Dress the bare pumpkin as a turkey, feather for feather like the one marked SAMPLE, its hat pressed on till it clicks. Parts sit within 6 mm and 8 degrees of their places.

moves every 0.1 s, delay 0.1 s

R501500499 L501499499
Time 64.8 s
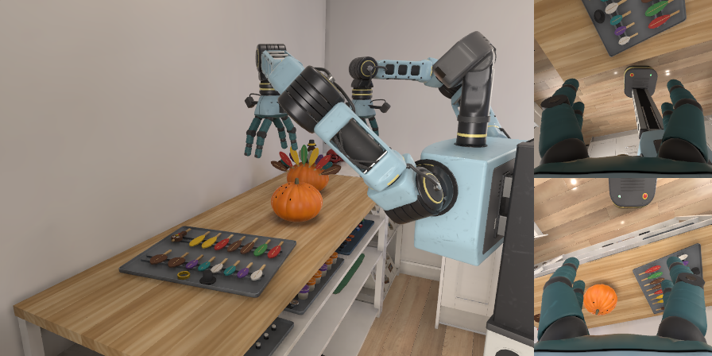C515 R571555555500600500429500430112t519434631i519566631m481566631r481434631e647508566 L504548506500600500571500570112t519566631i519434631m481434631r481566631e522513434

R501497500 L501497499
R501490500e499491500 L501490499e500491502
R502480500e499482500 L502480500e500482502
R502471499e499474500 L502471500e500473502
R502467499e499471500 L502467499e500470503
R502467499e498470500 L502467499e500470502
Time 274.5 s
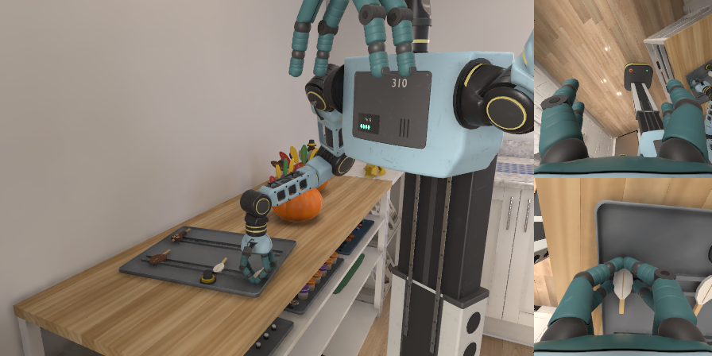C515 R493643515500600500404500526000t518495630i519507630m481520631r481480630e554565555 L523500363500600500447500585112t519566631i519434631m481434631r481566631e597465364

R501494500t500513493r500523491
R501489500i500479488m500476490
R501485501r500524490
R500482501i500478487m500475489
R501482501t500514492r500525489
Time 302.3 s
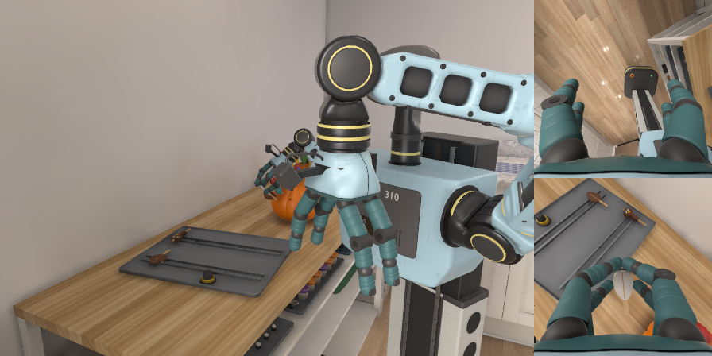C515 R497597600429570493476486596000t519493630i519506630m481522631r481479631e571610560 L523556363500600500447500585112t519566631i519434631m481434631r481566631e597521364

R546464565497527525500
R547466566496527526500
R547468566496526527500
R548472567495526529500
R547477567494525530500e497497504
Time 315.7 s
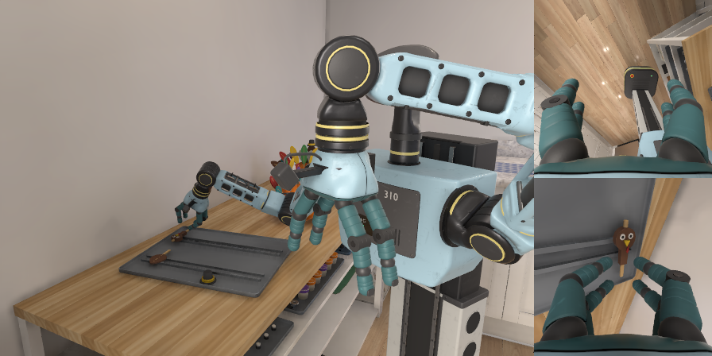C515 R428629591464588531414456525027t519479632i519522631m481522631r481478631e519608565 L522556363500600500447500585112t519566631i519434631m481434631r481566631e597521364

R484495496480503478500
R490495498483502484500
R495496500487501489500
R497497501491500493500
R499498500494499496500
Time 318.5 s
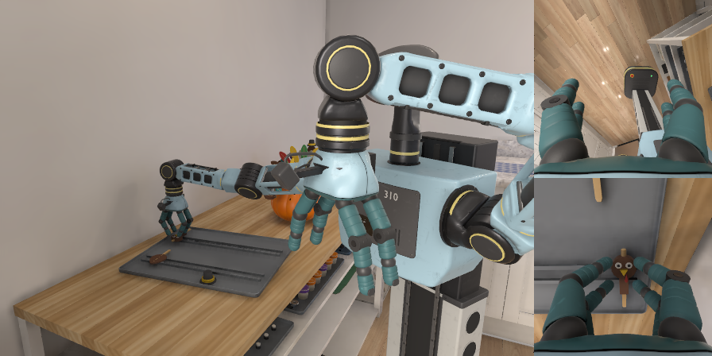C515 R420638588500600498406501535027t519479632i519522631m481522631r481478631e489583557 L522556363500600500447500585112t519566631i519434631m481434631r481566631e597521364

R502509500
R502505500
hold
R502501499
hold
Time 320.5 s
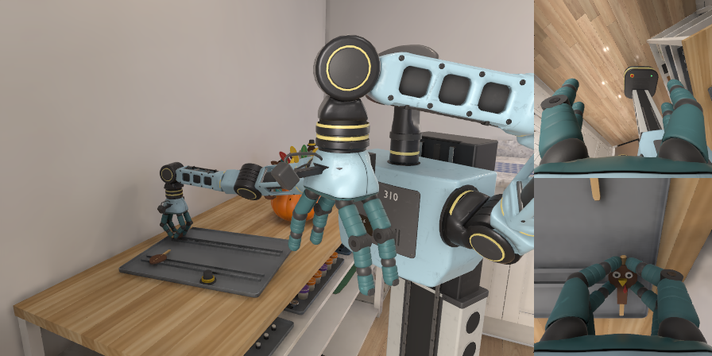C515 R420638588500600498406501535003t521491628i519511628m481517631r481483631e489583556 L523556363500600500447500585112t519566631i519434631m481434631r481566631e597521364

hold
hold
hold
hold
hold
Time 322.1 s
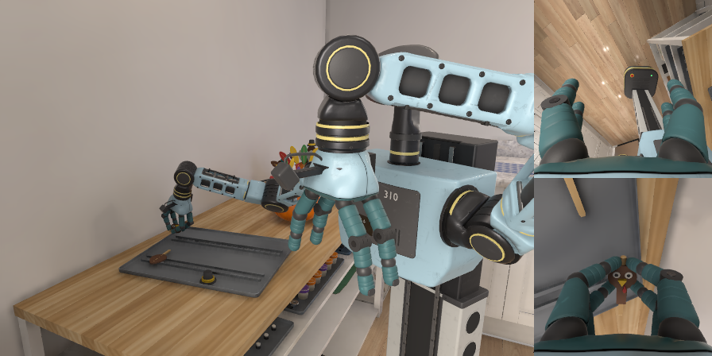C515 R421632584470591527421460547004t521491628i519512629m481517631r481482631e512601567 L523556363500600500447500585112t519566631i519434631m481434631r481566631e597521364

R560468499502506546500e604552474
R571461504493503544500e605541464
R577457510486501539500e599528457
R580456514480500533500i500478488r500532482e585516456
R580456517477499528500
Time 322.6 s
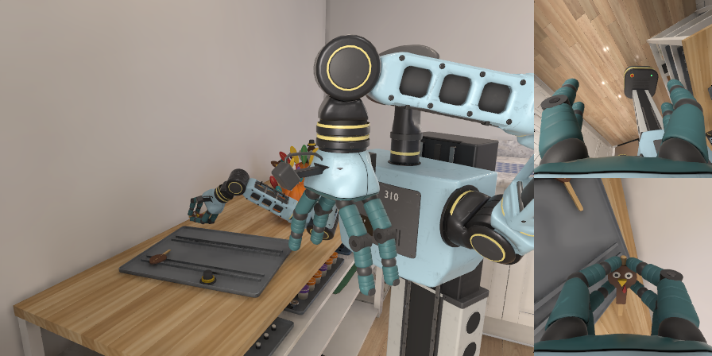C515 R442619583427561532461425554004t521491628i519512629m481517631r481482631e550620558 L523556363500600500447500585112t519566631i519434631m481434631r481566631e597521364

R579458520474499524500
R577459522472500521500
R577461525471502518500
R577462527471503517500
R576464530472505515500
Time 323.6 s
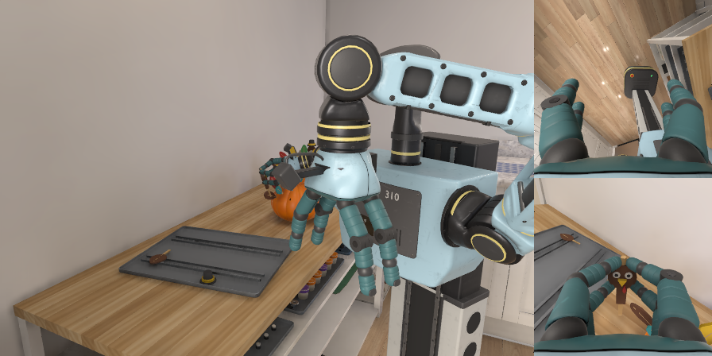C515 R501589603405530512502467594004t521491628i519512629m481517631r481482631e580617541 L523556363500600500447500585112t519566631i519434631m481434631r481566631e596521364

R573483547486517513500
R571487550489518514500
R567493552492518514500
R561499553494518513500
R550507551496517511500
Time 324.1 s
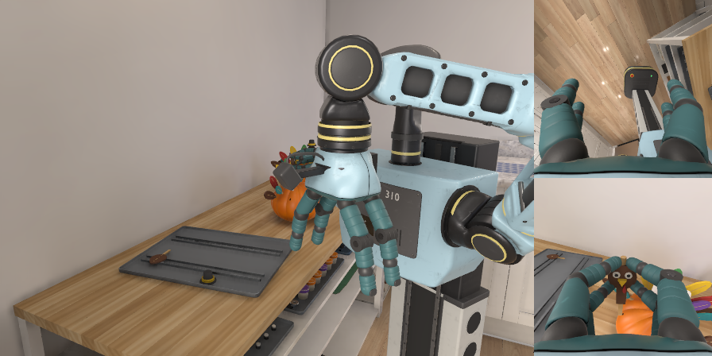C515 R529581622406517528526487596004t521491628i519512629m481517631r481482631e585612542 L523556363500600500447500585112t519566631i519434631m481434631r481566631e597521364

R538514546497515510500
R524519537498511508500
R512521528498508506500
R504517517
hold
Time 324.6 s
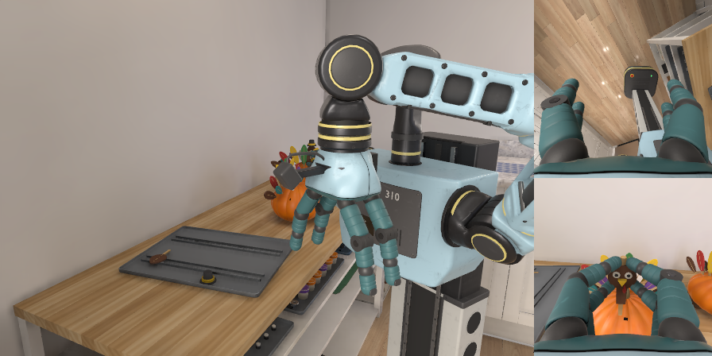C515 R544583639410506544544495590004t521491628i519511629m481517631r481482631e583612546 L523556363500600500447500585112t519566631i519434631m481434631r481566631e597521364

hold
hold
hold
hold
hold
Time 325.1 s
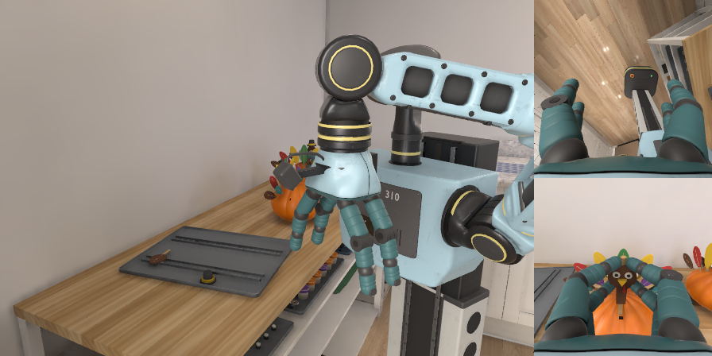C515 R544586641411505546546496589004t521491628i519511629m481517631r481482631e582612546 L523556363500600500447500585112t519566631i519434631m481434631r481566631e597521364

hold
hold
R499501500t498512494i499479489m499469483
R498501500
hold
R499500500
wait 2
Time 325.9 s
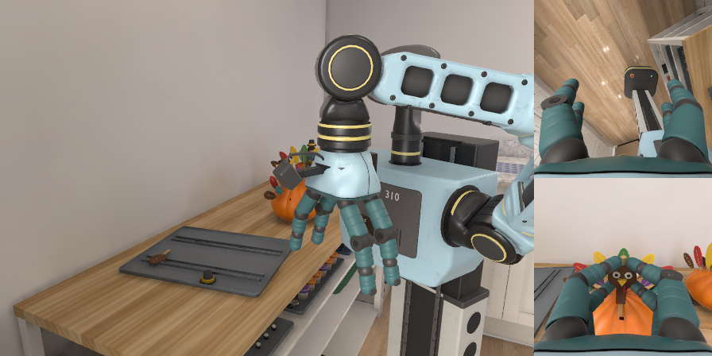C515 R543587641411505546546496589004t521491628i519512629m481517631r481482631e582613546 L523556363500600500447500585112t519566631i519434631m481434631r481566631e597521364

R501501500
R502502500501500499500
R502504500502500499500
R502506500
R501507500
R501507500
R500507500
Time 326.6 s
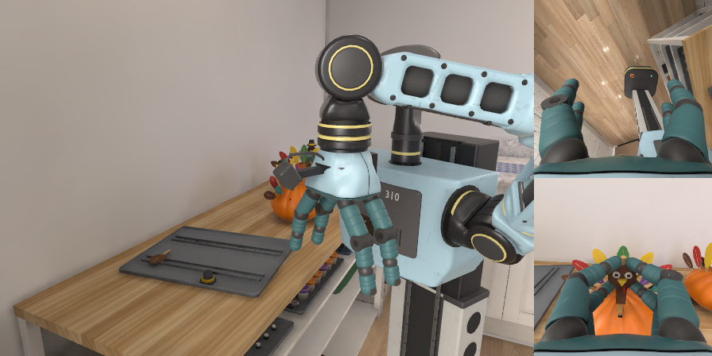C515 R544588641411505546546494589004t521491628i519512629m481517631r481482631e582613546 L523556363500600500447500585112t519566631i519434631m481434631r481566631e597521364

R500508500
R500508500e503499497
R500508500e505498497
R501508500
R500508500
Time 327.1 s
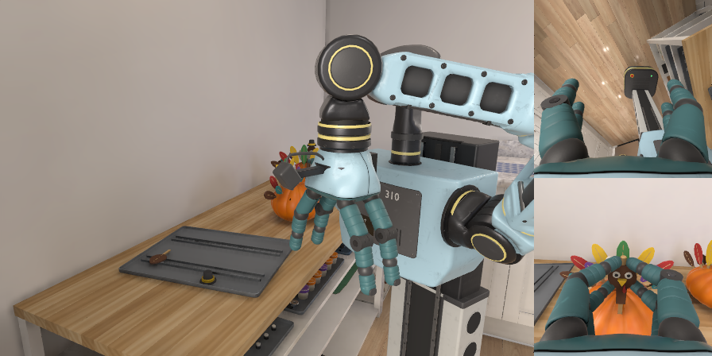C515 R544591641411505546546494589004t521491628i519512629m481517631r481482631e582613545 L523556363500600500447500585112t519566631i519434631m481434631r481566631e597521364

R500507500
R500507500
R500508500r499533481
R500508500
R500506500
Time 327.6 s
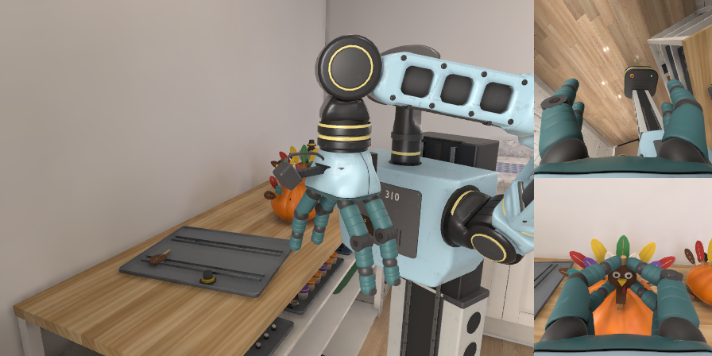C515 R544594641411505546546494589004t521491628i519512629m481517631r481482631e582614544 L523556363500600500447500585112t519566631i519434631m481434631r481566631e597521364

hold
hold
hold
Rt499511495i499481491m499472485r500530484
Rt499505498i500491497m500486495r500515495
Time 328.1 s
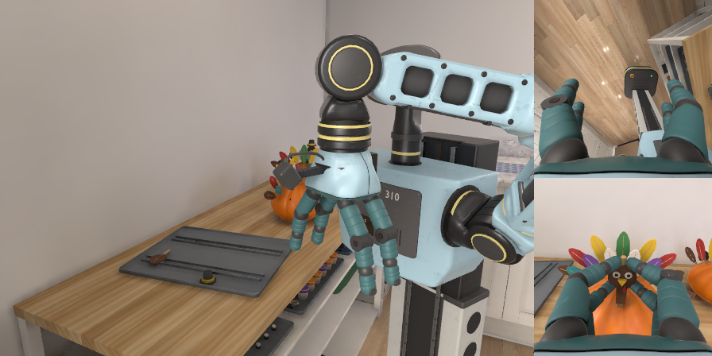C515 R544596641411505546546494589004t521491628i519512629m481517631r481482631e581615544 L523556363500600500447500585112t519566631i519434631m481434631r481566631e597521364

Rt500499500i500501500m500501500r500499500
Rt499497500i500502500m500503500r500498500
Rt499496500i500504500m500504500r500496500
R500500499t499491501i500507500m500503499r500497499
Rt499489502i500509501m500503499r500497499
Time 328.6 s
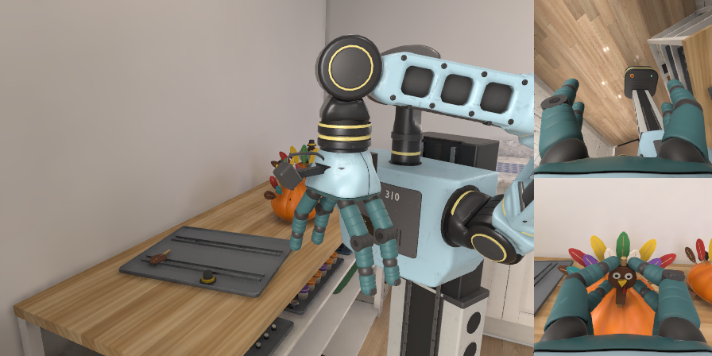C515 R544596641411505546546494589011t521488628i519515630m481522631r481477632e582615544 L523556363500600500447500585112t519566631i519434631m481434631r481566631e597521364

Rt498489502i500507501
Rt498495502i500503501m500499500r500501500
R502500499t499499501r500503500
R504500498
R508500496
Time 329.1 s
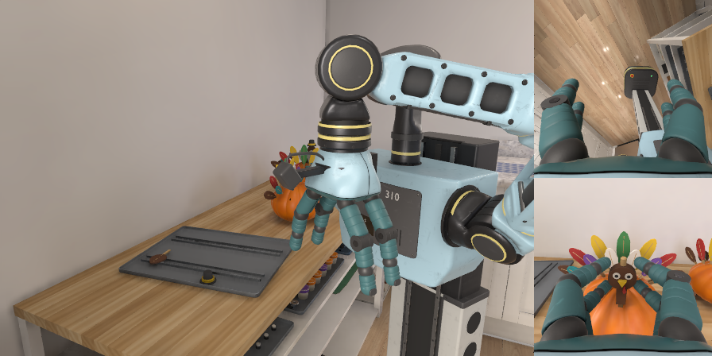C515 R544596641411505546546494589029t519477631i519522631m481523631r481476631e582615543 L523556363500600500447500585112t519566631i519434631m481434631r481566631e597521364

R512499494t500498500i500503500m500503500r500498500
R519500482502497496500t500488500i500513500m500513500r500488500
R524502467506493490500t500488500r500488500
R512507452511486481500
R490513440516478473500m500504500
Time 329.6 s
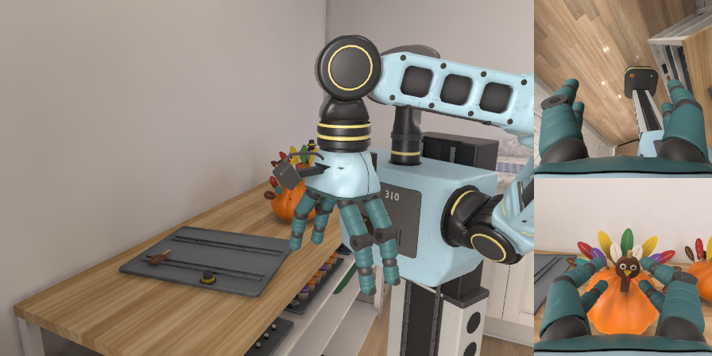C515 R550596635410509543542489590049t519467631i519532631m481533631r481468631e584614540 L523556363500600500447500585112t519566631i519434631m481434631r481566631e597521364

R464518438520472469500
R444521440521469469500
R432523445521469471500
R425524449521471474500
R422524453521474477500
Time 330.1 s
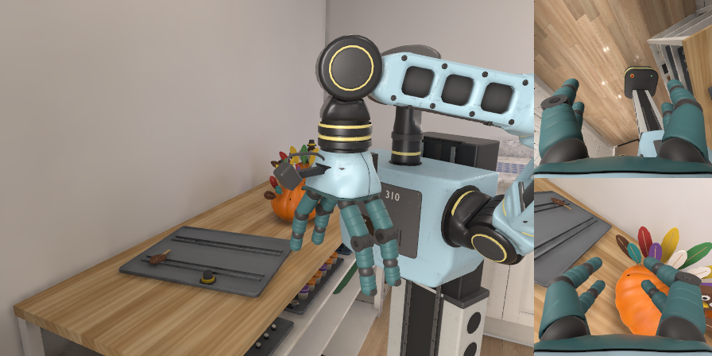C515 R534604612409537517499456590053t519465631i519535631m481535631r481465631e588614533 L523556363500600500447500585112t519566631i519434631m481434631r481566631e597521364

R420523456520476479500
R418522458520479481500
R416522460519482482500
R415521461519485483500e479508522
R415520462518487484500
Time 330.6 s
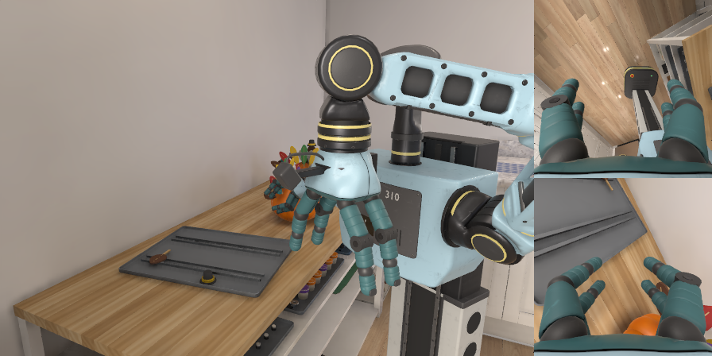C515 R503614595419559505461440570053t519465631i519535631m481535631r481465631e584617534 L523556363500600500447500585112t519566631i519434631m481434631r481566631e597521364

R414519463517490485500
R414518464516492485500
R414517464515495485500
R413516464514497484500
R413515463512498483500
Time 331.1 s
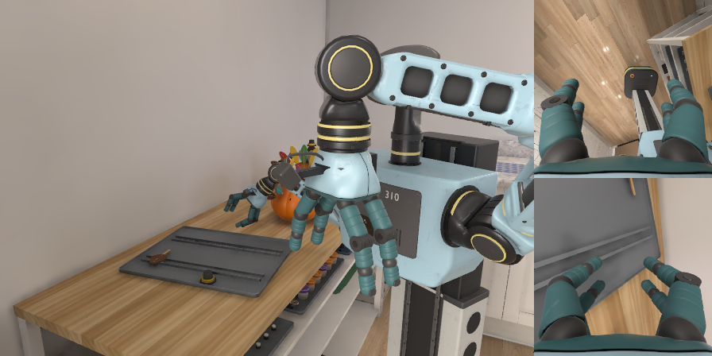C515 R470622581433573510440438551053t519465631i519535631m481535631r481465631e571619549 L523556363500600500447500585112t519566631i519434631m481434631r481566631e597521364

R412513463510499481500
R412511462507499477500
R413508460504499474500
R420503461500498471500
R429499463497496470500
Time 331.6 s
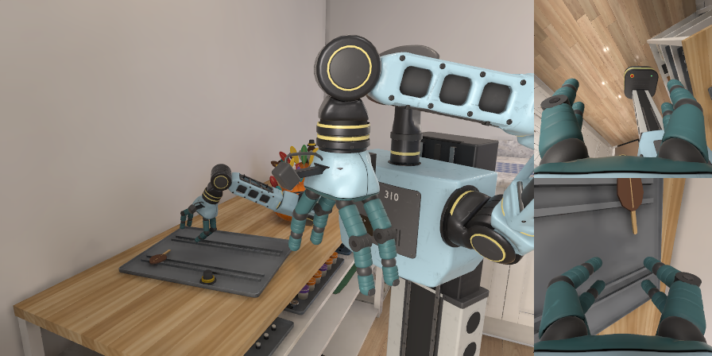C515 R436629566457589516422455544053t519465631i519535631m481535631r481465631e534611567 L523556363500600500447500585112t519566631i519434631m481434631r481566631e597521364

R446494472494495473500
R462491480493495477500
R477491490493496482500
R485493495493496486500
R490498497493495489500
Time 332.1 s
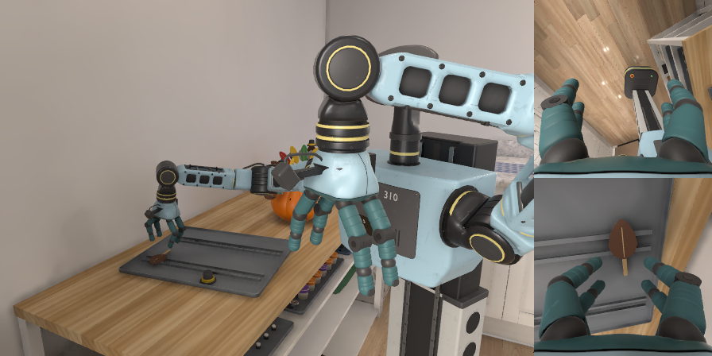C515 R417629554490599507409488540053t519465631i519535631m481535631r481465631e499586566 L523556363500600500447500585112t519566631i519434631m481434631r481566631e597521364

R493504494494494492500
R496507493496495494500
hold
hold
hold
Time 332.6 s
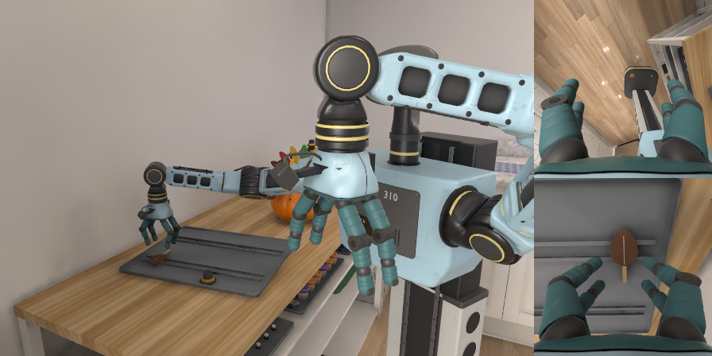C515 R415631553500600500406500535053t519465631i519535631m481535631r481465631e491586558 L522556363500600500447500585112t519566631i519434631m481434631r481566631e597521364

R502499500
hold
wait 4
R503498500
hold
R503498500
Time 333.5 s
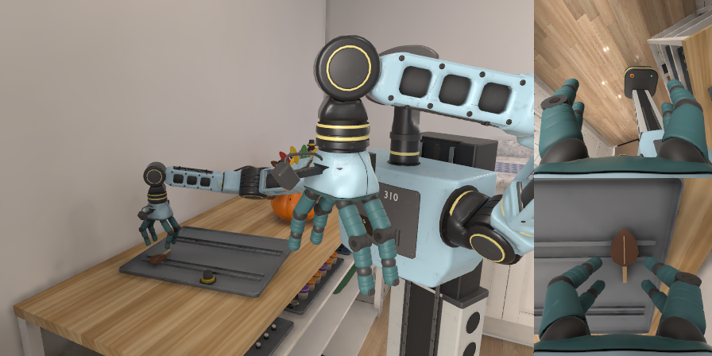C515 R415631552500600500406500535053t519465631i519535631m481535631r481465631e491586558 L523556363500600500447500585112t519566631i519434631m481434631r481566631e597521364

hold
hold
hold
R501506499
R500514499500499500500
R499522500
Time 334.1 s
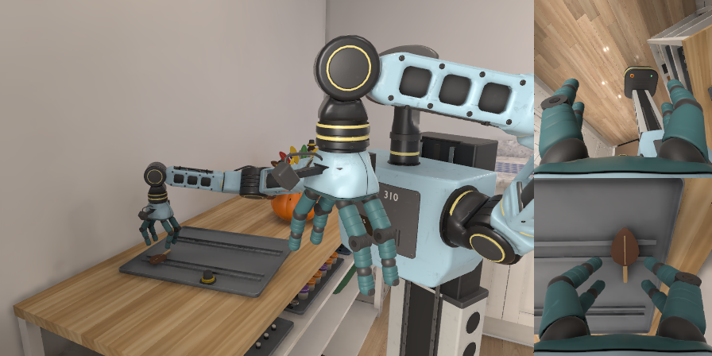C515 R415632552500600500406500535053t519465631i519535631m481535631r481465631e491586558 L523556363500600500447500585112t519566631i519434631m481434631r481566631e597521364

R499524500
R500523500
R501520500
R502514500
R502510500
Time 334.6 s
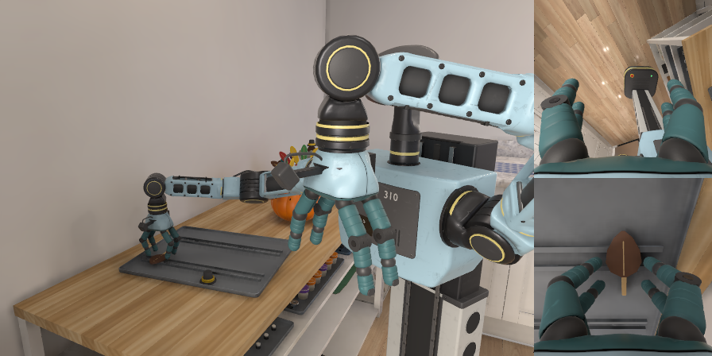C515 R415641553500600500406500534053t519465631i519535631m481535631r481465631e491589557 L522556363500600500447500585112t519566631i519434631m481434631r481566631e597521364

hold
R501503500
hold
hold
hold
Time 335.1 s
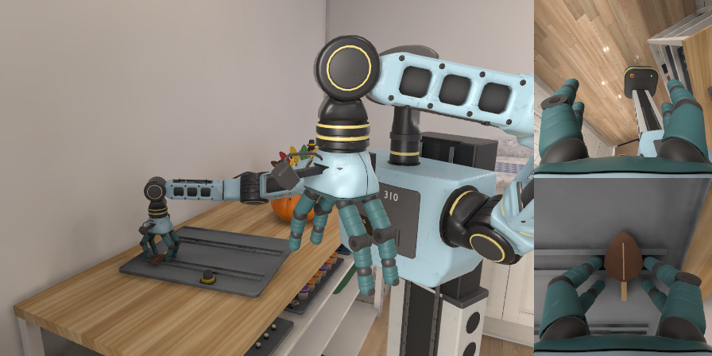C515 R415643553500600500406500534053t519465631i519535631m481535631r481465631e491590556 L523556363500600500447500585112t519566631i519434631m481434631r481566631e597521364

Rt500505500i500495500m500495500r500505500
hold
Rt500505500i500495500m500495500r500505500
Rt499500500i500501500m500495500r500505500
Rt500499500m500495500r500505500
Rm500495500r500505500
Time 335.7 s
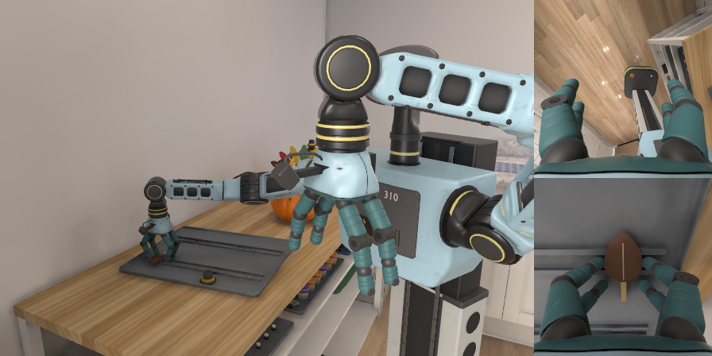C515 R415643553500600500406500534048t519469631i519533631m481530631r481470631e491590556 L523556363500600500447500585112t519566631i519434631m481434631r481566631e597521364

Rm500495500r500505500
Rm500495500r500505500
Rm500495500r500505500
Rm500495500r500505500
Rm500495500r500505500
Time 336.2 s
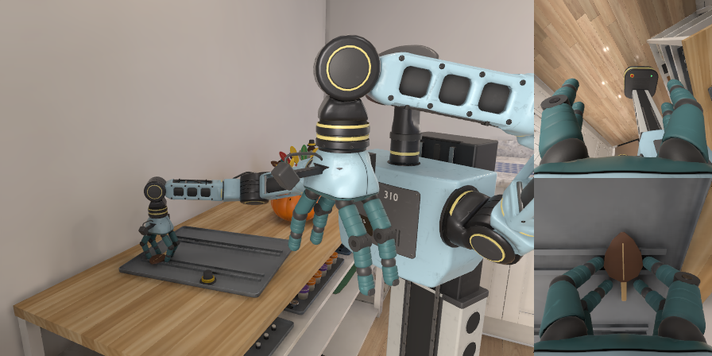C515 R415643553500600500406500534050t519468631i519534631m481523631r481478631e491590556 L523556363500600500447500585112t519566631i519434631m481434631r481566631e597521364

Rm500495500r500505500
Rm500495500r500505500
Rm500495500r500505500
Rm500495500r500505500
Rm500495500r500505500
